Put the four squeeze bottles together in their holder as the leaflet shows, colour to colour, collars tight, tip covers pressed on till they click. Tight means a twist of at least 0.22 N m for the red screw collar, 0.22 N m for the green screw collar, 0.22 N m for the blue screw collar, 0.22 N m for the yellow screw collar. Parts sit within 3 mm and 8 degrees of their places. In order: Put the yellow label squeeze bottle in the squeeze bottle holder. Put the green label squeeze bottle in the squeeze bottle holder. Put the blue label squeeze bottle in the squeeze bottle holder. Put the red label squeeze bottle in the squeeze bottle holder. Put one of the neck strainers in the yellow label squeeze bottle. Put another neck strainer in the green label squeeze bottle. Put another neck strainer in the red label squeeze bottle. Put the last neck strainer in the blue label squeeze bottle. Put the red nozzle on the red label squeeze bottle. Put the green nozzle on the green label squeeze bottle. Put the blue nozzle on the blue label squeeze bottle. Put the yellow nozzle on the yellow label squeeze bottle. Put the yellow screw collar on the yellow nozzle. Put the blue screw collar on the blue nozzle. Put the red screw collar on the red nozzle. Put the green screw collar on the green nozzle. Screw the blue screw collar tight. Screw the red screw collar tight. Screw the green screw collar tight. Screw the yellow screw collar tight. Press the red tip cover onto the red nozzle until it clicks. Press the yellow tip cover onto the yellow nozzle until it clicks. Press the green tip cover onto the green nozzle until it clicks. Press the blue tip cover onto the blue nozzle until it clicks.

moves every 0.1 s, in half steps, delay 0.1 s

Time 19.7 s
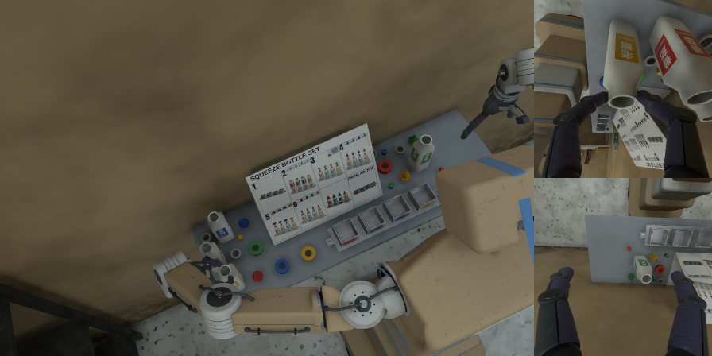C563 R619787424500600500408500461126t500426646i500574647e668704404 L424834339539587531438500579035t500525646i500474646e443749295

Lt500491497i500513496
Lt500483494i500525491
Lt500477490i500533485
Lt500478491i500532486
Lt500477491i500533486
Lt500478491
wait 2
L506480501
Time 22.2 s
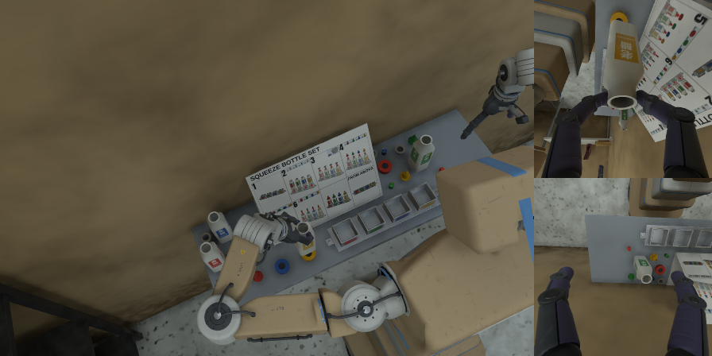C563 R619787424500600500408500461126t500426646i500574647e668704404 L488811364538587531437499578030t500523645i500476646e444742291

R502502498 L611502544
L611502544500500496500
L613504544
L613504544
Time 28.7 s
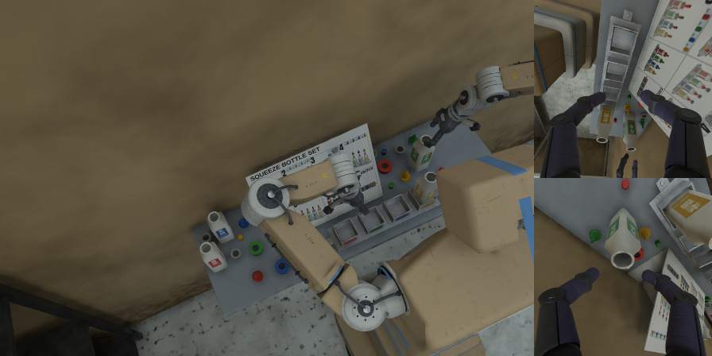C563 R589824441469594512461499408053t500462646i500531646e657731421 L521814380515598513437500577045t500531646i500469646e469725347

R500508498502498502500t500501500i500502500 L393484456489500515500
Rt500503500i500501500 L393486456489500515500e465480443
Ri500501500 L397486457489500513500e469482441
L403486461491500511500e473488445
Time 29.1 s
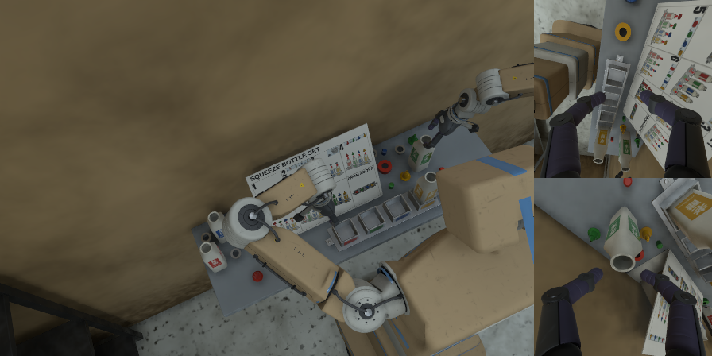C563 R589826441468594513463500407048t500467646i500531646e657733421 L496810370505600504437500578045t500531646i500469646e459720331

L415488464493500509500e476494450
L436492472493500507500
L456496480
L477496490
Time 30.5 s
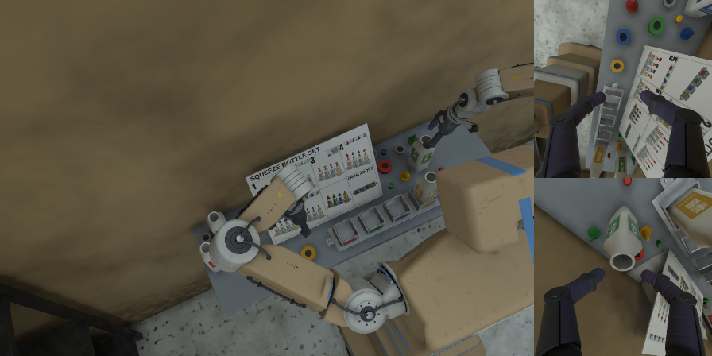C563 R588826441468594513462500407048t500468646i500532647e657733421 L481807364501600500437500578045t500531646i500469646e454720322

R502526500e502522504
R500534500e501534506
R500534500
R500528498
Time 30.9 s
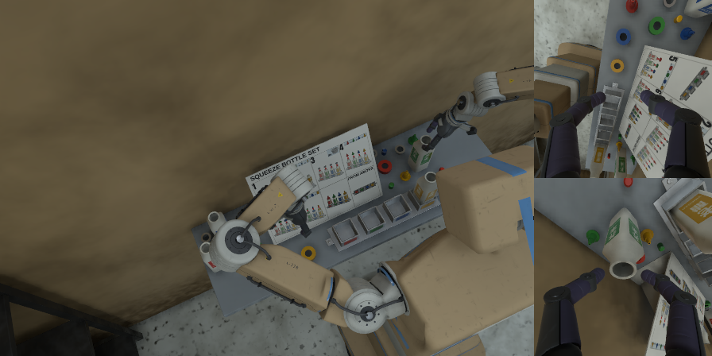C563 R588831441468594513462500407048t500468646i500532647e657737422 L481807364501600500437500578045t500531646i500469646e454720321

R502520498
R502512498
hold
hold
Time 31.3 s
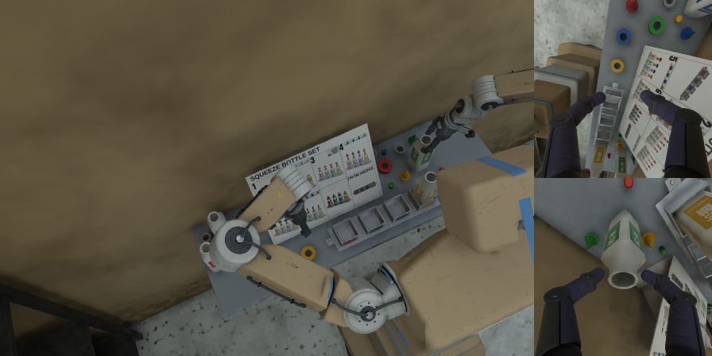C563 R588834441468594513462500407048t500468646i500532647e657740422 L481807364501600500437500578045t500531646i500469646e454720321

hold
Rt500505500i500495500
hold
Rt500505500i500495500
Rt500505500i500495500
Rt500505500i500495500
Rt500505500i500495500
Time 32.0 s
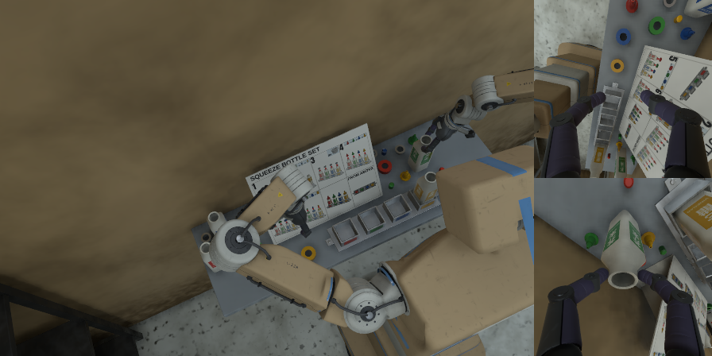C563 R588834441468594513462500407035t500474646i500526647e657740422 L481807364501600500437500578045t500531646i500469646e454720321

Rt500504499i500494499
Rt500512495i500481493
Rt500520492i500469487
Rt500522491i500467485
Rt500523491i500467485
hold
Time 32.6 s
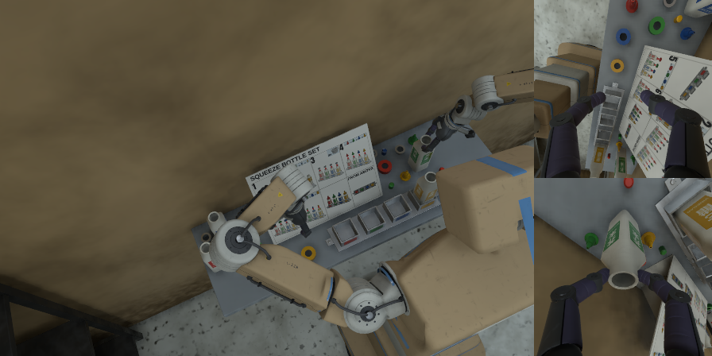C563 R588834441468594513462500407030t500477645i500524646e657740422 L481807364501600500437500578045t500531646i500469646e454720322

hold
R500480496t500522491
R499458490
R492436475
R482424458
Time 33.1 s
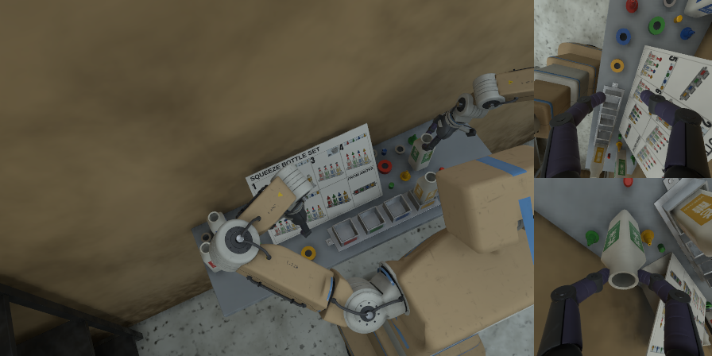C563 R588830440468594513462500407030t500477645i500524646e658738422 L481807364501600500437500578045t500531646i500469646e454720321

R463432446
R447450443
R427470437e422466497
R418484430
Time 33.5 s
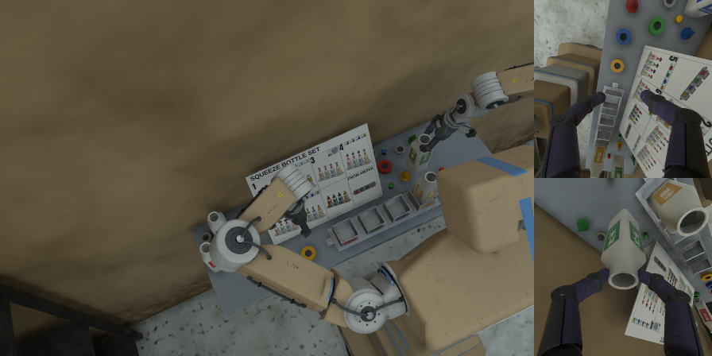C563 R581817431468594513462500407030t500477645i500524646e653729421 L481807364501600500437500578045t500531646i500469646e454720322

R417494422
R421498417
R429500415
R430500411
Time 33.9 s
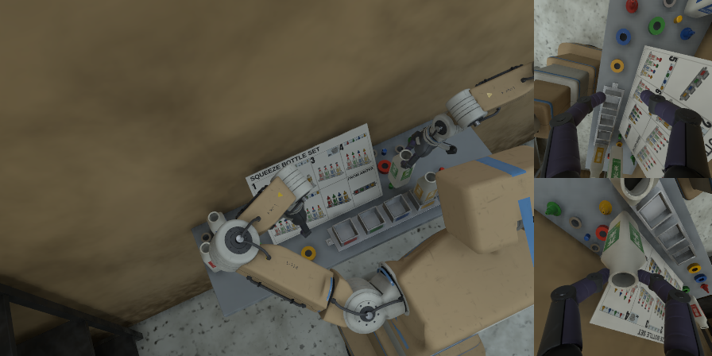C563 R564814416468594513462500407030t500477645i500524646e634726419 L481807364501600500437500578045t500531646i500469646e454720322

R432502412e403492463
R432504410
R441506418
R452510433
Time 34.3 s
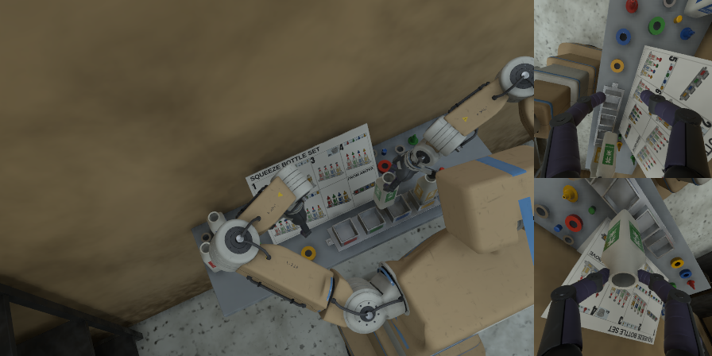C563 R549815397469594513462500407030t500477645i500524646e613725412 L481807364500600500437500578045t500531646i500469646e454720322

R468518457
R484522475500498502500
R495516490
hold
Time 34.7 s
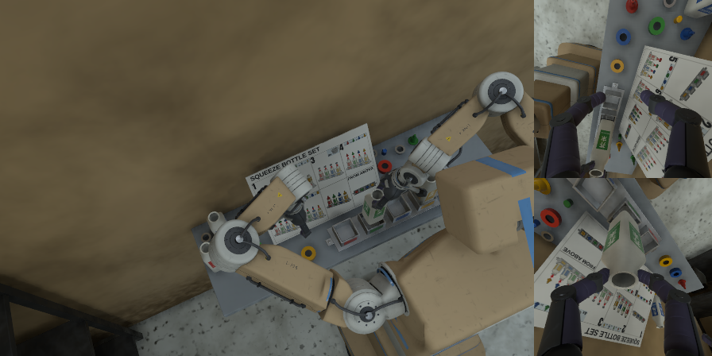C563 R541818387468594513463500407030t500477645i500524646e602728406 L480807364501600500437500578045t500531646i500469646e454720322

hold
hold
hold
hold
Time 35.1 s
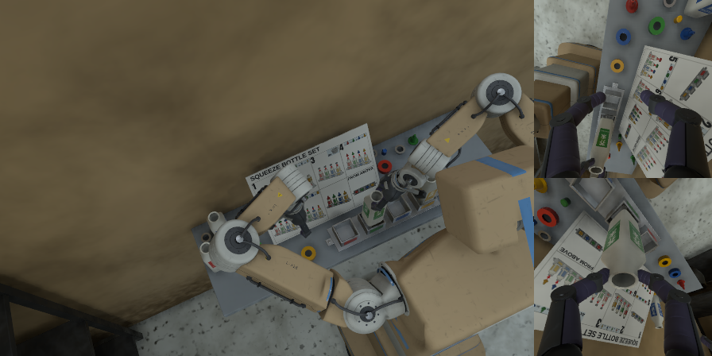C563 R541818387468594513463500407030t500477645i500524646e602728406 L480807364501600500437500578045t500531646i500469646e454720322

R504502498
hold
hold
hold
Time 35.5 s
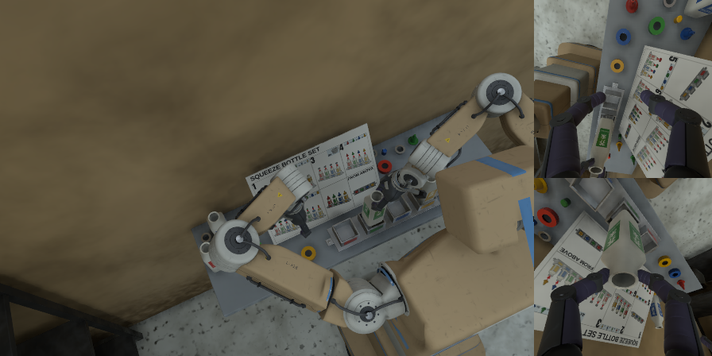C563 R541818387468594513463500407030t500477645i500524646e602728406 L480807364501600500437500578045t500531646i500469646e454720322

R504512500
R504526500500502500500
R504540498
R502548498
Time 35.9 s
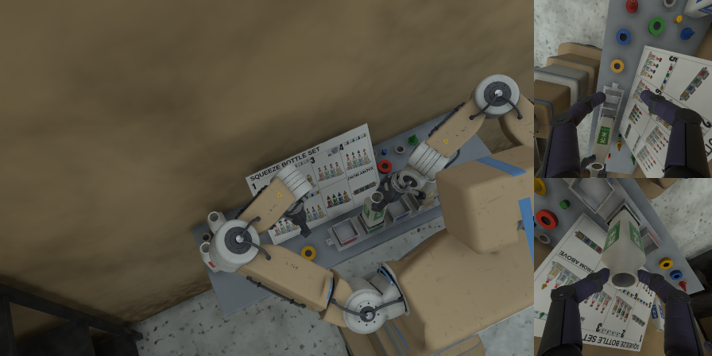C563 R542822387468594513462500407030t500477645i500524646e602730406 L480807364501600500437500578045t500531646i500469646e454720322

R502550500
R502544500e492524499
R502532498
R504520498t500517494i500474490
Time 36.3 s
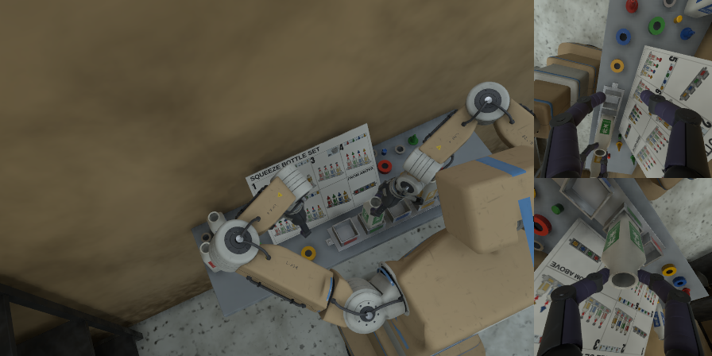C563 R542831387468594513462500407030t500477645i500524646e600737407 L480807364501600500437500578045t500531646i500469646e454720322

R504510498t500506499i500491498
Rt500499500i500501500
Rt500497500i500503500
Rt500495500i500505500
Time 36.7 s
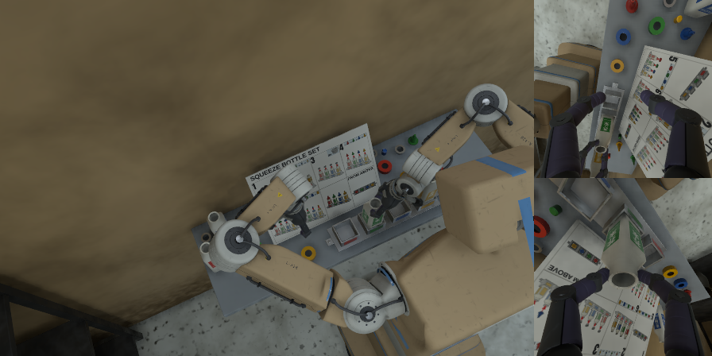C563 R542833387468594513462500407034t500475646i500525647e599738407 L480807364501600500437500578045t500531646i500469646e454720322

Rt500494500i500505500
hold
Ri500502500
hold
hold
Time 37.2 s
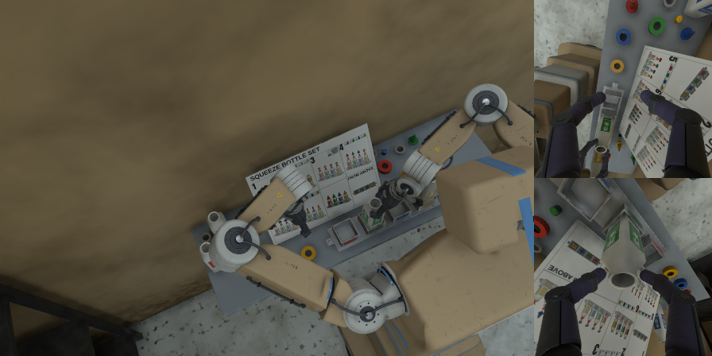C563 R542833387468594513462500407045t500469646i500530647e599738407 L480807364501600500437500578045t500531646i500469646e454720322

R502484498 L482506504504498500500
R504468500 L457510510506494499500
R514460505 L430516516510488495500
R529460513498500496500 L414520522515484493500
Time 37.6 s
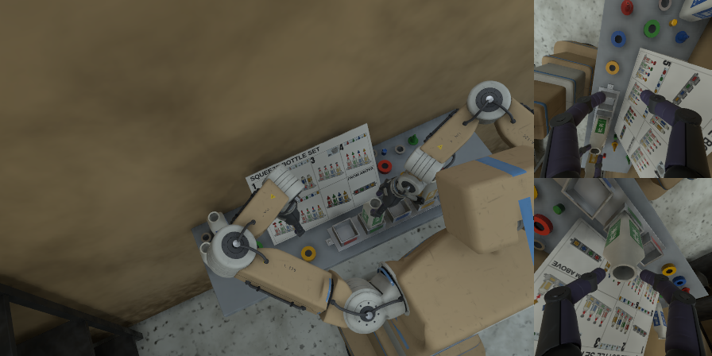C563 R542829387468594513462500407045t500469646i500530647e600736407 L474808366502600503435499576045t500531646i500469646e453721319

R556466525497500494500 L404522524519480492500
R579472535497500492500 L397522525523476490500
R593476542495500490500e583466535 L399522525523476488500
R598476547495500488500 L400524523523474488500
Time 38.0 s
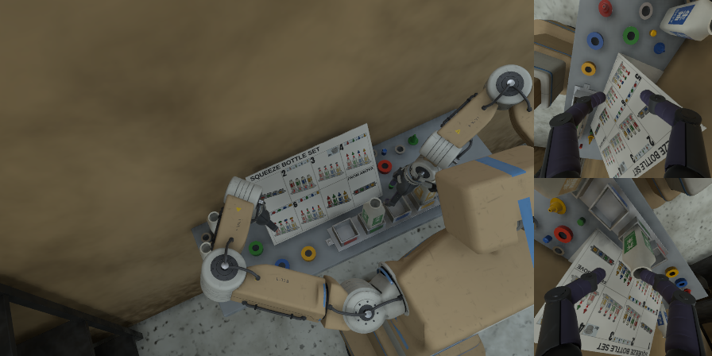C563 R555821393472595511462500407045t500469646i500530647e610729412 L454813372508598517424495565045t500531646i500469646e447729309

R602478549495500486500 L398524523523474486500
R604478547493500483500 L396524523523476486500
R602478547493500483500 L397524525521478486500
R604480549493500483500e594478506 L399526525521478486500
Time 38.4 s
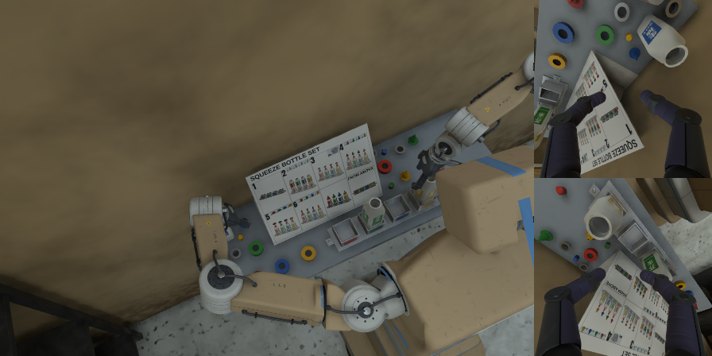C563 R575816403481598507462500407045t500469646i500530647e629724417 L433818377515593533413496550045t500531646i500469646e445737305

R604480549493500483500e589478498 L412526522517482487500
R602480547495500486500e583480491 L426526520513486491500
R604480547495500486500 L450528516510490495500
R600480547495500486500 L475528508506494497500
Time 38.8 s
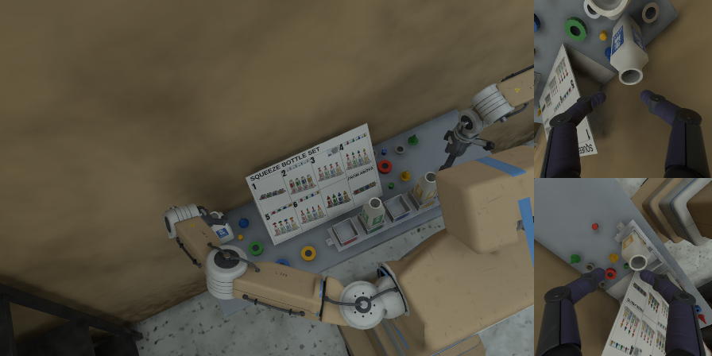C563 R596812413491600504462500407045t500469646i500530647e649720418 L415823382519588544408500539045t500531646i500469646e446744315

R593482542495500488500 L492518501
R583484537497500490500 L500508502502498500500
R566488530499500492500
R546492520499500494500
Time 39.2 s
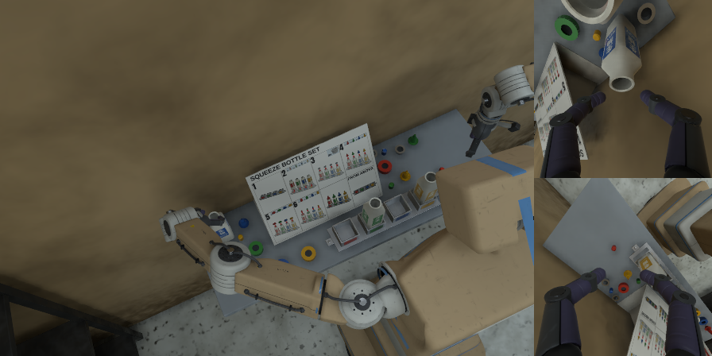C563 R614808422498600501462500407045t500469646i500530647e664719415 L413826382519587546407500537045t500531646i500469646e447748318

R523498510
hold
R502502498
hold
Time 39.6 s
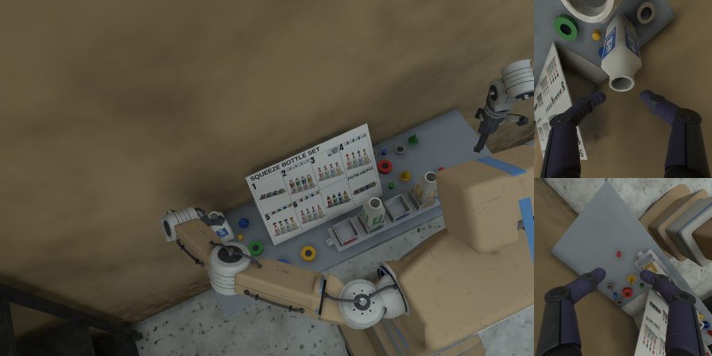C563 R619807424500600500462500407045t500469646i500530647e668719414 L413826383519587546407500537045t500531646i500469646e447748318

hold
hold
L502500498
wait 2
L504510500
L506522501
L504530500
